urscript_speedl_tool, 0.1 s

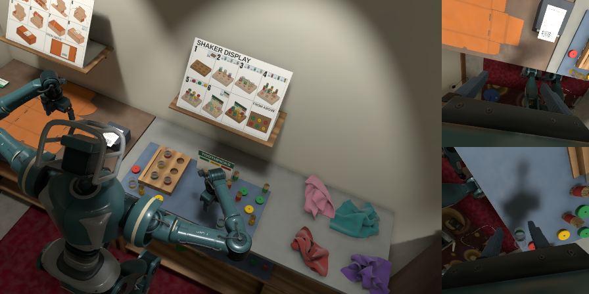R 132 1439 869, 0 100 1, 62 0 79, 52. L -527 1264 1138, 0 100 0, 92 0 -39, 110. Base. Camera 1566, 9 77 63, 99 -12 0

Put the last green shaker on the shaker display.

speedl(in_tool([-0.163, 0.004, 0.025, -0.01, 0.06, 0.26]), a=5) # right
rq_move(134) # right
speedl(in_tool([0.000, 0.000, 0.000, 0.00, 0.00, 0.00]), a=5) # left
rq_move(0) # left
set_base([0.000, 0.000, 0.00])
